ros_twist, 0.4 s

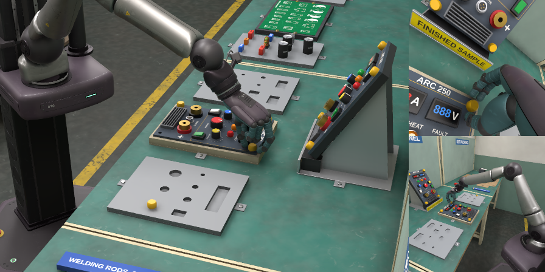R 684 253 41, 2 -1 -100, 87 49 1, 26, tips 16 27 124, 24 67 126, 7 68 126, -10 41 60, -22 39 54. Base. Camera 1744 -600 870, -71 48 -51, 56 83 0

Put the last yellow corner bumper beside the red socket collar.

twist: {linear: {x: 0.000, y: 0.002, z: 0.005}, angular: {x: 0.00, y: 0.00, z: 0.00}}
gripper: {position: 0.025}
thumb: {thumb_x: -0.003, thumb_y: 0.000, thumb_z: 0.000}
index: {index_x: 0.000, index_y: 0.000, index_z: 0.000}
middle: {middle_x: 0.000, middle_y: 0.000, middle_z: 0.000}
ring: {ring_x: 0.000, ring_y: 0.000, ring_z: 0.007}
little: {little_x: 0.001, little_y: 0.000, little_z: 0.009}
cmd_vel: {linear: {x: 0.000, y: 0.000}, angular: {z: 0.000}}
